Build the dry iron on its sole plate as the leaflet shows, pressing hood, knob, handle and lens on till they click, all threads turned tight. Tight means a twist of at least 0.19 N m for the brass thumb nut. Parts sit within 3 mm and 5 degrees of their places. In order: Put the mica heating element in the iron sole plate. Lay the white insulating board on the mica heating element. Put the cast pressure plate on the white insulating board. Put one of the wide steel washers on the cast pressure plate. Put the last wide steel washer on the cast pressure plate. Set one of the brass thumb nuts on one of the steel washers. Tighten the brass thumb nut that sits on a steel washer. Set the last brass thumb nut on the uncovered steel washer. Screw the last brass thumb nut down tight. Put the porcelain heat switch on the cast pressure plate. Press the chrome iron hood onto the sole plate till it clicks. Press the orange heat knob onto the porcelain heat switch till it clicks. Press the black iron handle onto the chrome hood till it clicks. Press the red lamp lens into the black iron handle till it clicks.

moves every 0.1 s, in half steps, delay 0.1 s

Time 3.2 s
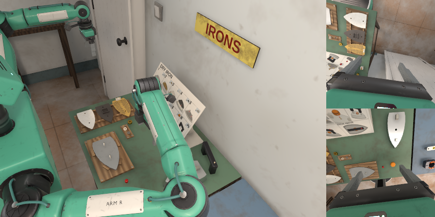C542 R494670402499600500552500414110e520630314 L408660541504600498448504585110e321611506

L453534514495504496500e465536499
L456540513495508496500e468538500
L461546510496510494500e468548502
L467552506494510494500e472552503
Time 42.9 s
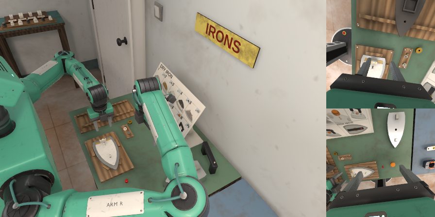C542 R494671402499600500552500414110e520630314 L436715452500600500587500549055e374665521

L476510627500500500500e381484503
L479510617
L481512603500498500500
L484516581
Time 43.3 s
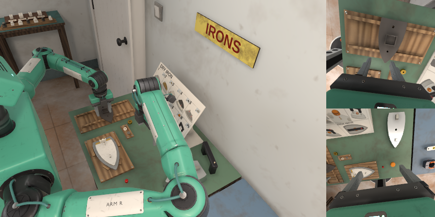C542 R494670402499600500552500414110e520630314 L431717480501600500587500549055e348662523

L488522557
L494518532
L498506512
hold
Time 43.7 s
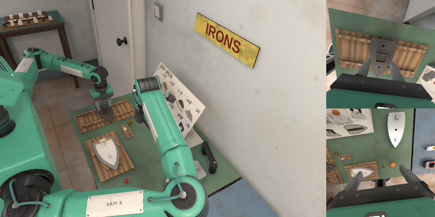C542 R494671402499600500552500414110e520630314 L428721494500600500587500550055e339662521

hold
hold
hold
L499514496
L499530496
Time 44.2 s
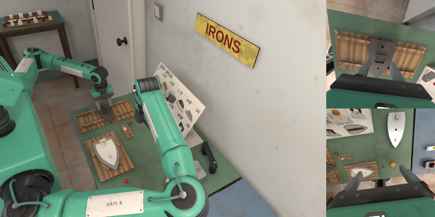C542 R494671402499600500552500414110e520630314 L429722494501600500587499550055e339662521

L499532497
L499524497
L499512497
L499502497
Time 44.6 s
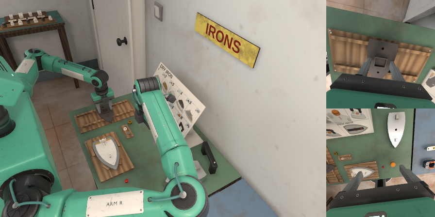C542 R494671402499600500552500414110e520630314 L429728494501600500587499550055e340664521

hold
L499498497500500500473
hold
hold
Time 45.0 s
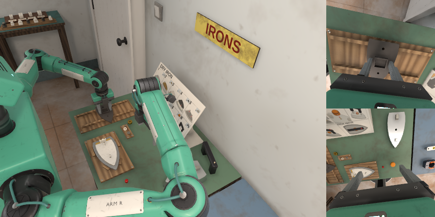C542 R494671402499600500552500414110e520630314 L428729494501600500587500550039e340664521

hold
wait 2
L500476494
L504454482
L511446453
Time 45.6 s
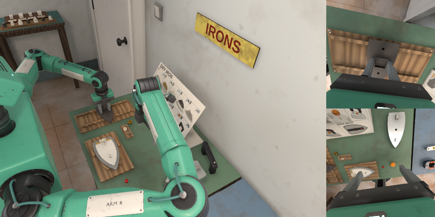C542 R494671402499600500552500414110e520630314 L428727494500600500587500550038e340664521

L517450423e552490508
L520462399500502500500
L525474386
L524482380
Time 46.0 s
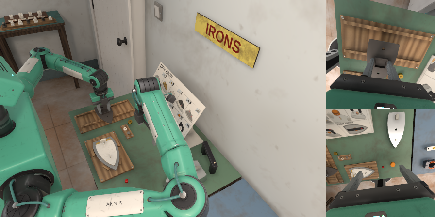C542 R494671402499600500552500414110e520630314 L432718479500600500587500550038e349662523

L524486380
L524488382501502498500e623510485
L524488382e631508473
L523490385e629506466
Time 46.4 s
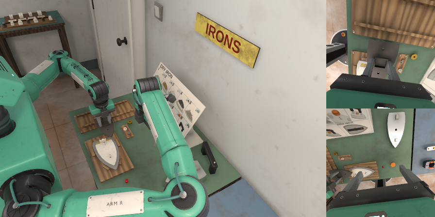C542 R494671402499600500552500414110e520630314 L437716453500600500587499549038e374665521

L522494394e621510457
L518502413e595512461
L512510437e568512465
L507520458
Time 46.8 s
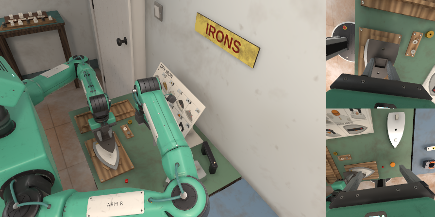C542 R494671402499600500552500414110e520630314 L442715431500600500587500549038e400667513

L504524474
L500514487
hold
hold
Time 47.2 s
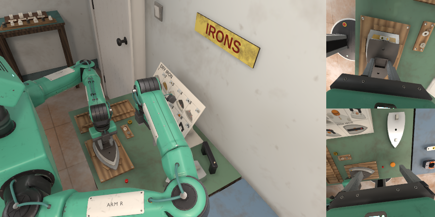C542 R494671402499600500552500414110e520630314 L443720424500600500587500549038e406671509

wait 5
L498496499
L498498499
L498502499
L498506499
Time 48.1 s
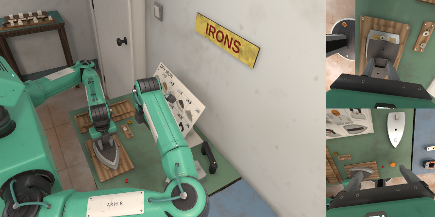C542 R494671402499600500552500414110e520630314 L443721425500600500587500549038e406671509

L498506499
L498506499
L498506499
L498506499
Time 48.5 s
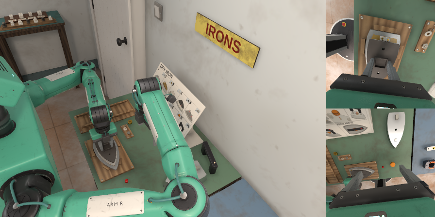C542 R494671402499600500552500414110e520630314 L443723425500600500587500549038e406672509

L498506499
L499506497
L499506497
L498506499
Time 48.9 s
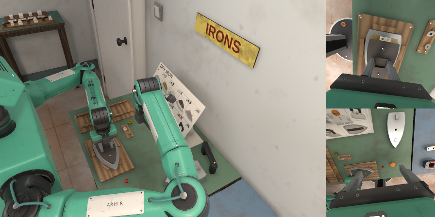C542 R494671402499600500552500414110e520630314 L443726425500600500587500549038e405674509

L498506499
L498506499
L498494499
hold
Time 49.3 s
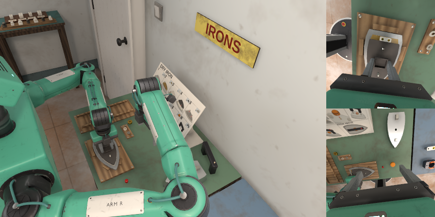C542 R494671402499600500552500414110e520630314 L443727425500600499587501549038e405675509

hold
hold
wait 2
L499498497500500500512
hold
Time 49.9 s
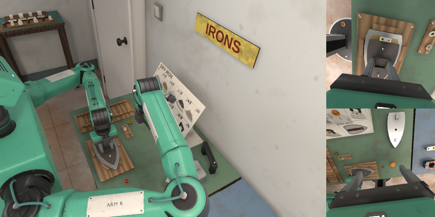C542 R494671402499600500552500414110e520630314 L443727425500600500587500549038e405675509

hold
hold
L498490499
L499464502
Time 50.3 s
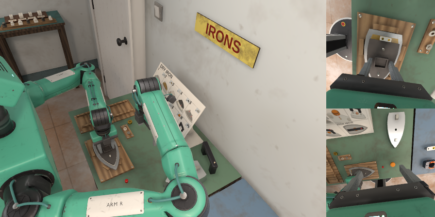C542 R494671402499600500552500414110e520630314 L443727424500600500587500549050e405675509

L506444513
L526444538502498501500
L546462565502498501479
L563492590500496500500
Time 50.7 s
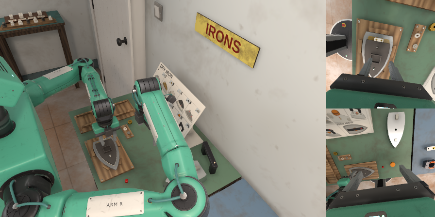C542 R494671402499600500552500414110e520630314 L447716430500600501587499549049e404669511

L566518599
L563530592500496500500
L551532576
L538532552
